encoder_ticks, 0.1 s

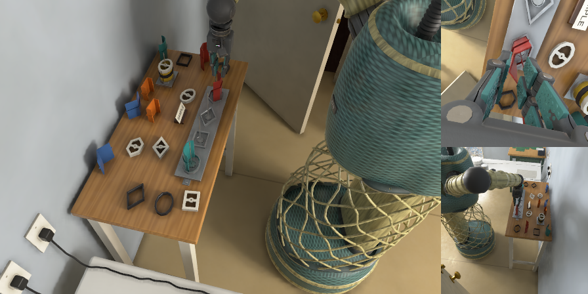R joints 144 46 31 132 -70 -58 -16, 543 -231 992, 0 0 -100, 98 -21 0, 20. Torso joints 630. Base. Camera 539 725 1811, 0 -60 -80, -100 -1 1
3691,2566,2404,3550,1250,1387,1862,20,630,0,0,2048

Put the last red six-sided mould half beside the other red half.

3704,2577,2413,3545,1268,1364,1847,20,629,0,0,2048
